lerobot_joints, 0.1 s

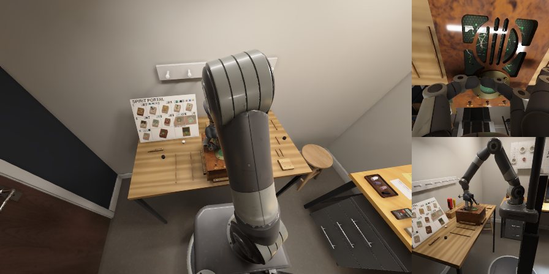R joints -31 23 -27 118 -7 57 71, 484 42 147, -12 -8 -99, 6 -100 7, 1, tips 0 -14 158, 30 124 158, 0 10 161, -30 116 165. Torso joints 858. Base. Head -5 50. Camera 16 150 822, 63 -6 -77, -9 -100 0
{"j1.pos": -31.4, "j2.pos": 23.1, "j3.pos": -27.1, "j4.pos": 118.0, "j5.pos": -6.7, "j6.pos": 57.5, "j7.pos": 70.7, "grip.pos": 1, "thumb_x.pos": 0.0, "thumb_y.pos": -14.3, "thumb_z.pos": 158.3, "index_x.pos": 30.3, "index_y.pos": 124.2, "index_z.pos": 157.5, "middle_x.pos": 0.0, "middle_y.pos": 10.0, "middle_z.pos": 161.1, "ring_x.pos": -30.3, "ring_y.pos": 115.8, "ring_z.pos": 164.5, "t1.pos": 858.2, "forward.pos": 0.0, "left.pos": 0.0, "turn_left.pos": 0.0, "pan.pos": -5.3, "tilt.pos": 50.5}

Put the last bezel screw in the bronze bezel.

{"j1.pos": -31.4, "j2.pos": 23.1, "j3.pos": -27.1, "j4.pos": 118.0, "j5.pos": -6.7, "j6.pos": 57.5, "j7.pos": 70.7, "grip.pos": 3, "thumb_x.pos": 0.0, "thumb_y.pos": -16.8, "thumb_z.pos": 158.3, "index_x.pos": 30.3, "index_y.pos": 125.3, "index_z.pos": 156.9, "middle_x.pos": 0.0, "middle_y.pos": 12.5, "middle_z.pos": 161.1, "ring_x.pos": -30.3, "ring_y.pos": 114.8, "ring_z.pos": 165.2, "t1.pos": 858.2, "forward.pos": -0.1, "left.pos": 0.0, "turn_left.pos": 0.0, "pan.pos": -5.4, "tilt.pos": 50.5}
